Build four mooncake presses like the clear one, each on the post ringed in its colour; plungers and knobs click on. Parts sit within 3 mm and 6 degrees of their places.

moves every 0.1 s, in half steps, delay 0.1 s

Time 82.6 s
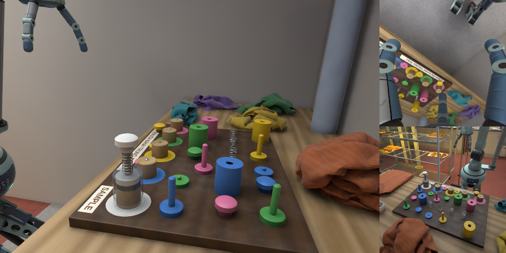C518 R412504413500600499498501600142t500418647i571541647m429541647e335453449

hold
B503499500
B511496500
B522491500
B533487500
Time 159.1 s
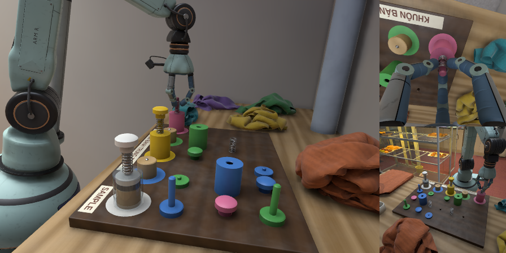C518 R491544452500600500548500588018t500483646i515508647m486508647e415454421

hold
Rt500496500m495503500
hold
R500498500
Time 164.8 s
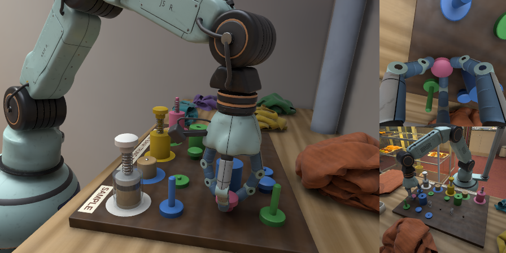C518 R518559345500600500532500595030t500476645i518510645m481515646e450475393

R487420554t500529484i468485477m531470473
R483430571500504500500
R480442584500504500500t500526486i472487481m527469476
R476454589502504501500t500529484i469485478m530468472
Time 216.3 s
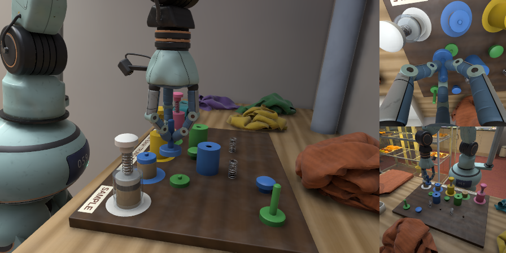C518 R491539363500600500569500573005t500490645i510506646m492505646e436424403

R449504546500468503500
R457512540502474501500
R473520524502484501500
R490522510
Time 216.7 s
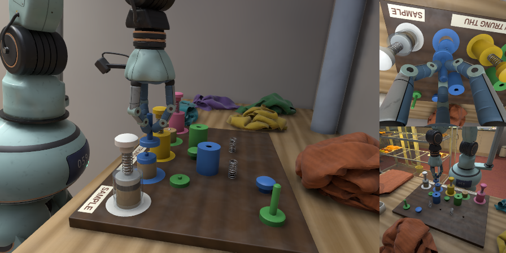C518 R480540373500600500550500587005t500490645i510506646m492505646e427420410

R499516502
hold
hold
hold
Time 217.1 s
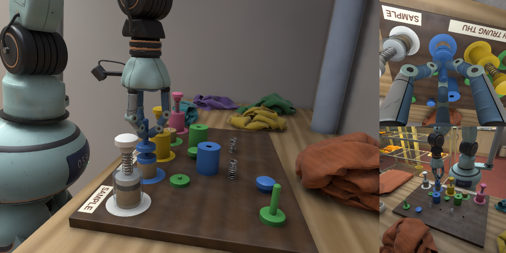C518 R479543375500600500548500588005t500490645i510506646m492505646e428420409

R503506500
R503512500t500525483m532482471
R503514500
R500512500
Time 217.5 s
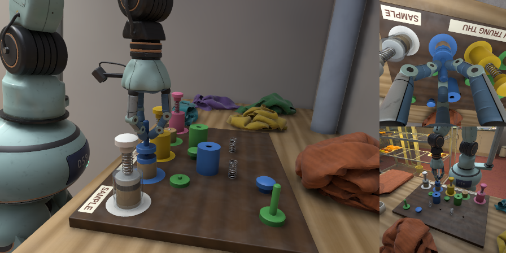C518 R479545375500600500548500588005t500490645i510506646m492505646e429421409

R500510500
R500510500
R500512500
R500516500
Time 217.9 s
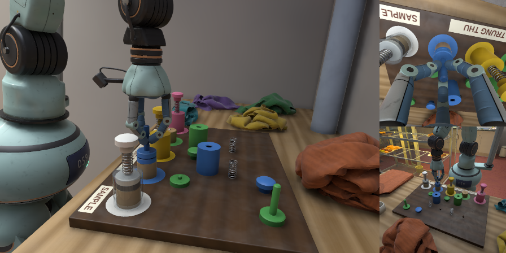C518 R479547375500600500548500588005t500490645i510506646m492505646e431421408

R500522500
R500528500500500500500
R499532502
R499534502
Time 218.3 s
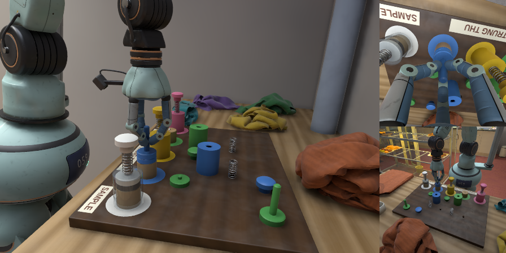C518 R479548374500600500548500588005t500490645i510506645m492505645e432421407

Rt500525483i468481473m531481472
hold
hold
R500516500t500514493i482490489m517490489
R500502500t500500501i499500500m501500500
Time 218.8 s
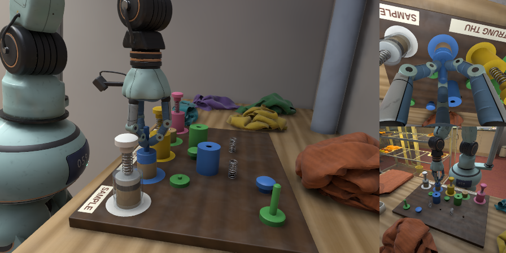C518 R479548375501600500548500588004t500490645i510506644m493504644e432422407

R500500500t500498500i502501500m499501500
Rt500496500i503502500m497502500
Rt500489499i509505500m489506500
Rt500487500i511506501m487508501
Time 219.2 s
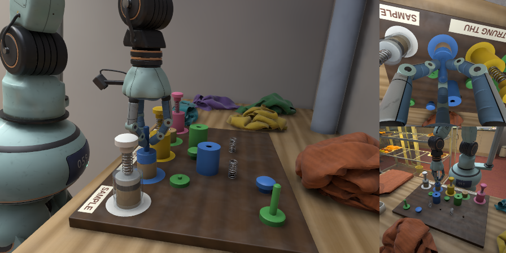C518 R479548375500600500548500588010t500486646i512507645m490506645e431422408

Rt500491500i508504501m490506501
Rt500497501i503502501
Rm499500501
hold
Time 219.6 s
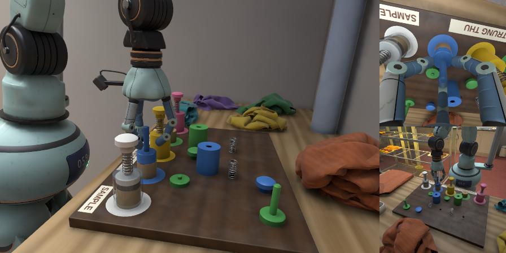C518 R479548375500600500548500588034t500475646i521512646m478513646e432422408

R497498500
R497492500
R498480499
R500466500
R506452502
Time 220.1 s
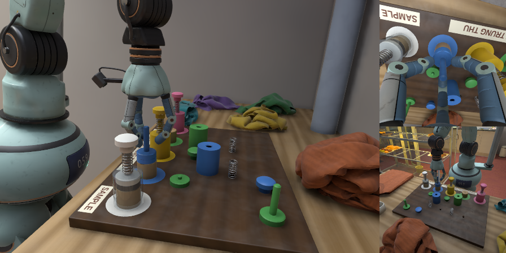C518 R479546374500600500548500588034t500475646i521513646m479512647e430421408

R516444506t500493500i506503500m494503500
R541458510t500486500i512507500m488507500
R564480516
R583496519
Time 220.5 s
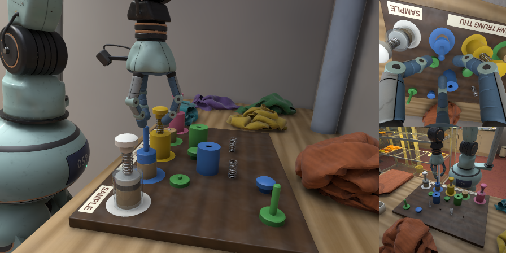C518 R483535376500600500548500588045t500469646i526515646m474515647e426419411

R592506521
R595518523
R586528521
R565540515
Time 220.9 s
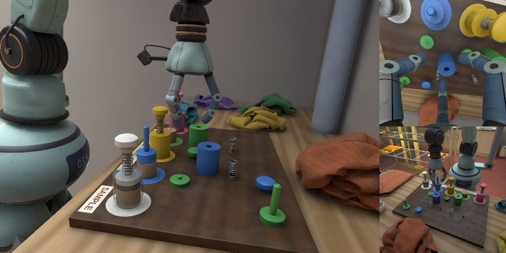C518 R502536380499600500548501588061t500461646i533519646m467519647e438424409

R542548511
R519542505
R506530502
R500516500
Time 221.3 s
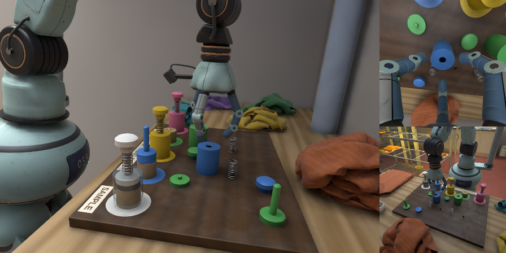C518 R513545382499600500548500588061t500461646i533519646m467519647e449430407

hold
hold
R500500500
R500502500
R500508500
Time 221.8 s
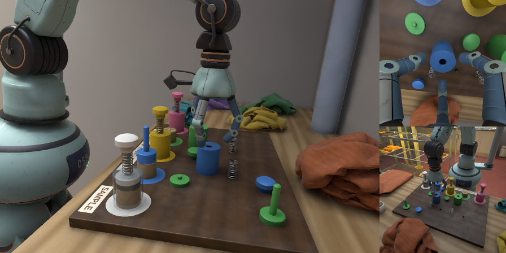C518 R513547382500600500548500588061t500461646i533519646m467519647e450431406

R500516500
R500524500
R500528500t500504500i496498500m505497500
R500524500
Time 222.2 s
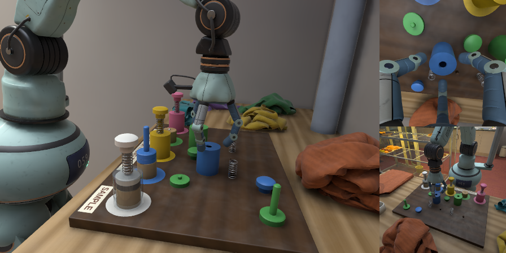C518 R513550382500600500548500588061t500461646i533519646m467519647e451432406

R500516500t500504500i496498500
Rt500504501i496498501m505497500
Rt500504501i497498501m505497500
Rt500505500i496497500m505497500
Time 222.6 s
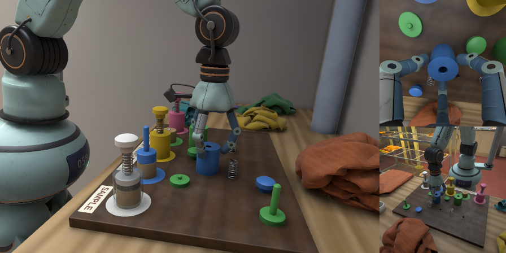C518 R513554382500600500548500588051t500466647i529517646m472516647e453433405

Rt500503499i497498499m504498499
Rt500507497i491495496m509495496
Rt500511496i486492494m514492494
R500498500t500512496i485492494m515491494
R500484500i486492495
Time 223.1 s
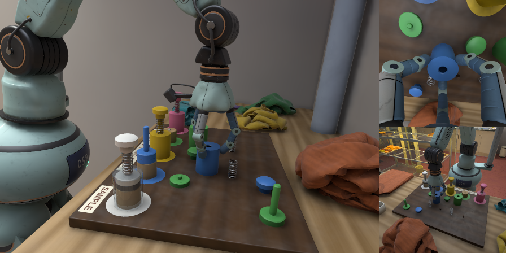C518 R513554382500600500548500588047t500468647i527516646m474515647e453433405

R498464499
R494440498
R488420498
R475410495
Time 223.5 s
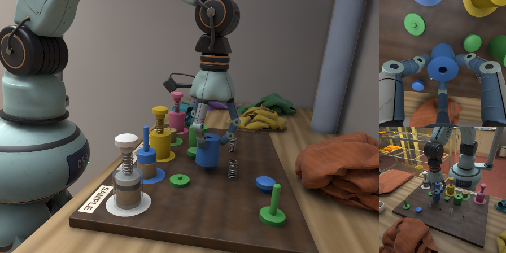C518 R512547382500600500548500588046t500468646i527516646m474515647e449430406

R461412491
R442424486
R427438482
R417456478
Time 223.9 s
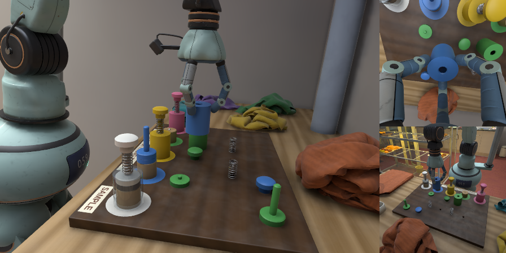C518 R504528380500600500548500588046t500468646i527516646m474515647e435422410

R410472478
R416490480
R431502483
R458514489
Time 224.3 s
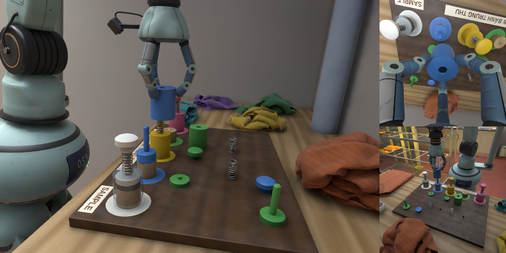C518 R485522376501600500548499588046t500468646i527516646m474515647e420418415

R481518495
R493514499
hold
hold
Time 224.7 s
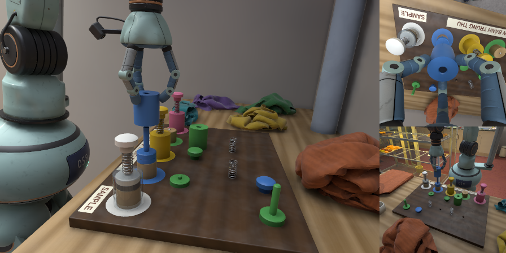C518 R479525375500600500548500588046t500468646i527516646m474515647e418417416

hold
R501512498
R501526498
R501542498
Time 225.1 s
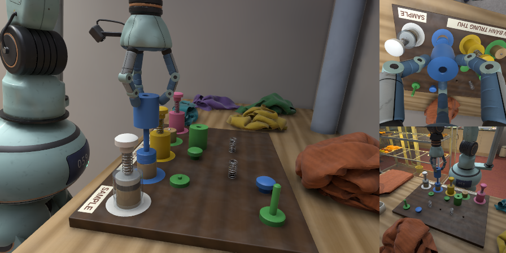C518 R479527375500600500548500588046t500468646i527516646m474515647e419417415

R500550500
R500550500
R500542500
R500530500
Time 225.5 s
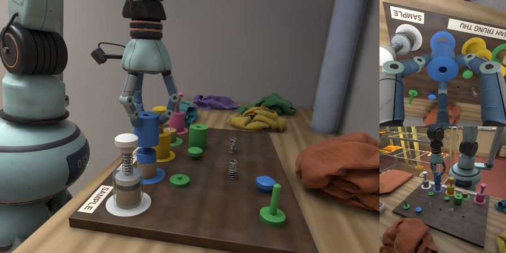C518 R479537374500600500548500588046t500468646i527516646m474515647e424419412

R499522502
R500518500i486493495m514491494
R500518500
R500522500
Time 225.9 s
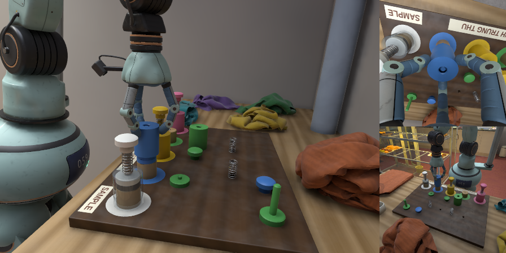C518 R479542375500600500548500588046t500468646i527516646m474515647e427420410

R500528500
R500538500
R500542500
R500538500
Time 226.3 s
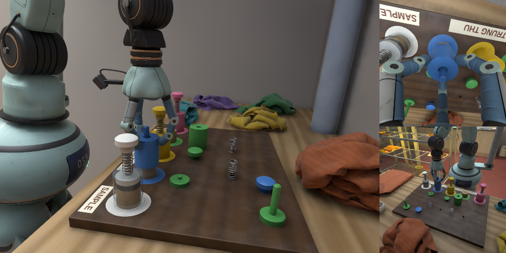C518 R479549375500600500548500588046t500468646i527516646m474515647e431421408

R498530499
R498518499
R500510500
hold
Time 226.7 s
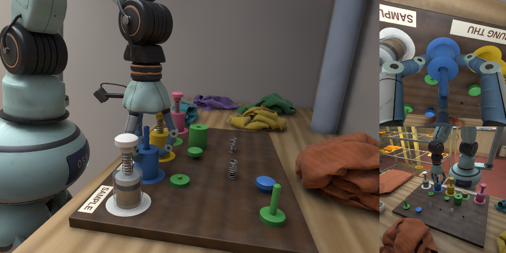C518 R479554374500600500548500588046t500468646i527516646m474515647e436424405

hold
R500502500t500508497i490495497m511493496
Rt500503499i496498499m504498499
Rt500499500i501500500m499500500
Rt500497500i503502500m497502500
Rt500495500i504503500m496502500
Rt500492500i507504500m492505500
Rt500495500i505502500m494504500
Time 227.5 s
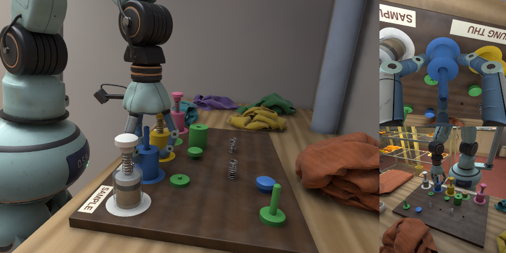C518 R479555374500600500548500588053t500465646i530518646m471516647e436424405

hold
Rm499501500
R500498500
R498492499
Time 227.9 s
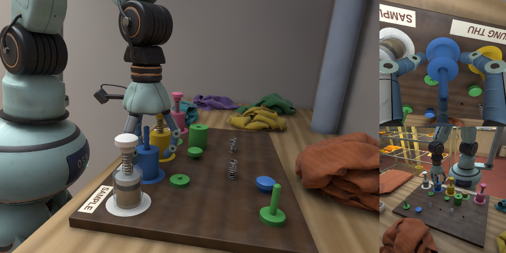C518 R479555374500600500548500588064t500460646i535520646m465520647e436424405

R498476499
R500458500
R509436502
R522420502t500506500i495497500m505497500
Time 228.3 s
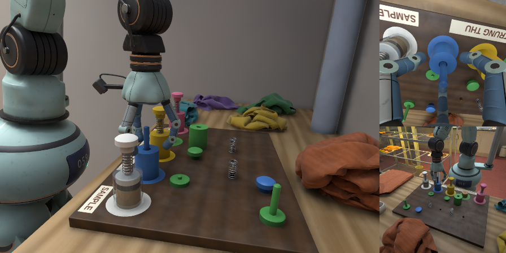C518 R479548374500600500548500588064t500460646i535520646m465520647e433422407

R546426501t500512500i490494500m510494500
R568444502t500512500i490494500m510494500
R591472502t500512500i490494500m511494500
R601494503t500502499i498499499m503498499
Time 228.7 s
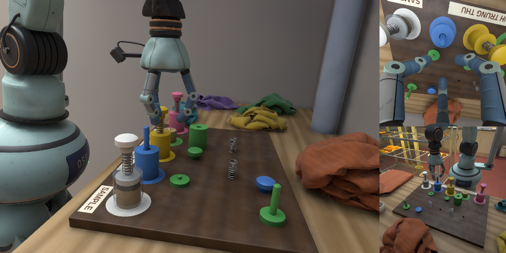C518 R491534375500600500548500588043t500472646i526515646m474515647e429420410

R608508504t500505498i493496497m508496497
R607518505t500501500i499500500m502499500
R600536504t500505499i494497499m506497498
R588550503t500508498i491495497m509495497
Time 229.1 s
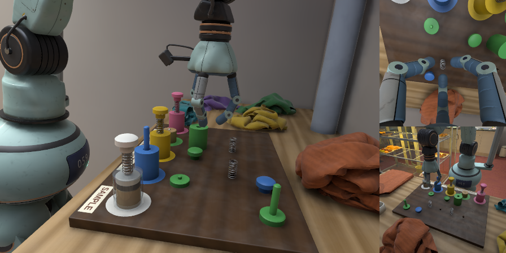C518 R514536375499600500548501588031t500477646i521512645m480512646e444427406

R566562502t500500501i499499501m500500501
R538566500t500500501i500500501m500499501
R517556501t500496502i505503503m495502503
R504538501i502501501
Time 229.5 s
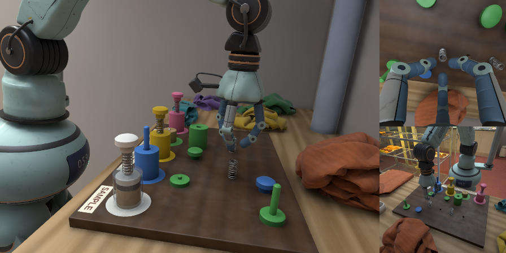C518 R526549376499600500548500588025t500479646i517510645m483510645e458438402

R500520500
Rm499501500
R498500499
hold
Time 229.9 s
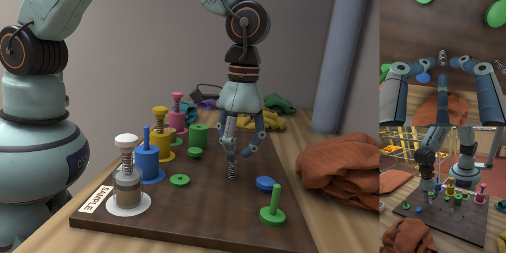C518 R526553376500600500548500588029t500478646i519511646m481511647e461440402

hold
R500508500
R498516499
R498526499
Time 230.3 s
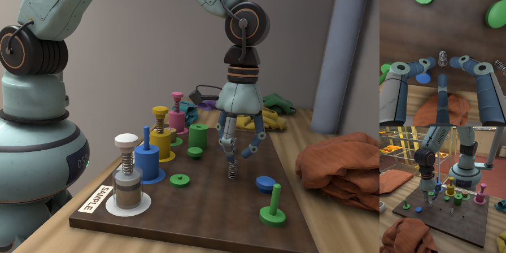C518 R526554376500600500548500588029t500477646i519511646m480511646e461440401

R500528500t500505500i496498500m504498500
R500524500
R500516500t500505500m504498500
Rt500505500i496498500m504498500
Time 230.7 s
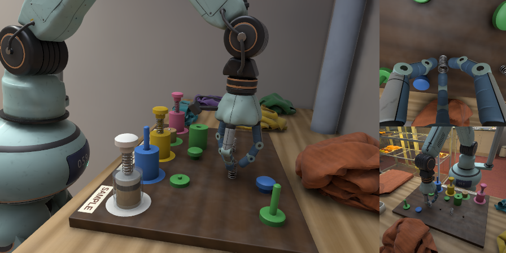C518 R526559376500600500548500588022t500482646i516509646m483510647e463442401

R500502500t500505500i496498500m504498500
Rt500505500i496498500m504497500
Rt500501499i498499499m502498499
Rt500504497i494496496m507496496
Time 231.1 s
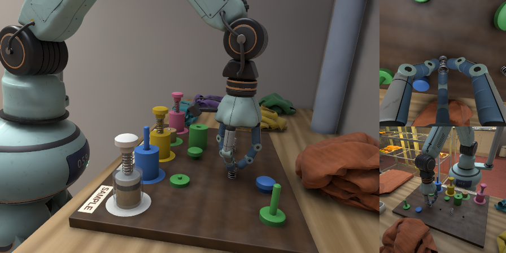C518 R526559376500600500548500588016t500486647i514509647m485508647e463443400

Rt500507496i490494494m511494494
R500498500t500509496i490494494m511494494
R499482502t500508496
R497462500
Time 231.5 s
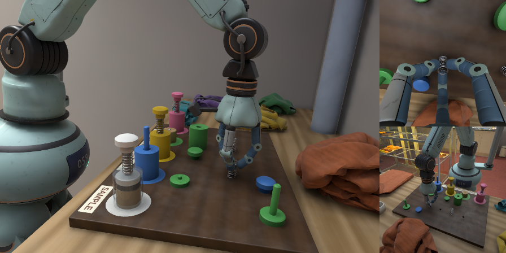C518 R526559376500600500548500588014t500486646i513508646m486508646e463443400

R493436499
R486418499i491494495
R470408499
R452412499
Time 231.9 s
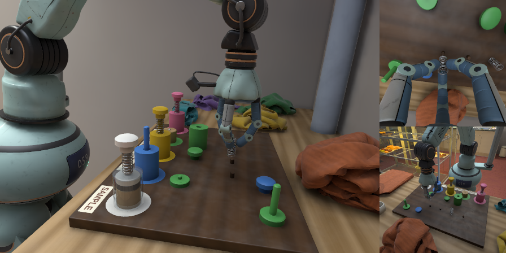C518 R524544375500600500548500588014t500486646i513508646m486508646e457437402

R432424498
R419440498
R410454496
R403468495
